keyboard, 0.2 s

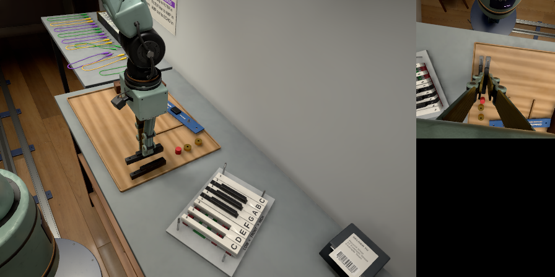R -111 633 605, 0 100 1, -57 -1 82, 12. Base. Camera 732, 9 69 72, 99 -13 0

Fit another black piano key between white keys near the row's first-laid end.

> d25 r23 s22 e9 x4
